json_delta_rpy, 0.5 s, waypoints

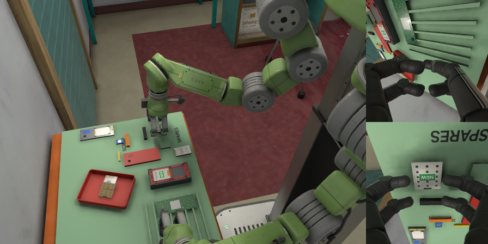R 413 -279 850, 12 0 -99, -4 100 0, 43, tips 19 -30 130, 18 29 131, -18 30 130, -18 -30 130. L 430 140 911, 20 -61 -77, 16 79 -59, 0, tips 0 0 147, 18 -11 108, -18 -11 109, -18 11 109. Base. Camera 434 463 1664, -11 -67 -73, -98 18 -2

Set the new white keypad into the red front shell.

{"right": {"position": {"x": 0.0, "y": 0.1, "z": -4.6}, "rotation": {"roll": 0.0, "pitch": -0.1, "yaw": 0.0}, "grip": 0.26, "thumb": {"thumb_x": 0.0, "thumb_y": 6.0, "thumb_z": 0.0}, "index": {"index_x": 0.0, "index_y": -5.0, "index_z": 0.0}, "middle": {"middle_x": 0.0, "middle_y": -5.0, "middle_z": 0.0}, "ring": {"ring_x": 0.0, "ring_y": 5.0, "ring_z": 0.0}}, "left": {"position": {"x": 0.1, "y": -0.1, "z": -0.5}, "rotation": {"roll": 0.6, "pitch": -0.6, "yaw": -0.1}, "thumb": {"thumb_x": 0.6, "thumb_y": 0.4, "thumb_z": -0.5}, "index": {"index_x": 0.0, "index_y": 0.1, "index_z": -0.1}, "middle": {"middle_x": 0.0, "middle_y": -0.1, "middle_z": -0.1}, "ring": {"ring_x": 0.0, "ring_y": 0.1, "ring_z": -0.1}}, "base": {"forward": -0.1, "left": -0.3, "turn_left": 0.0}}
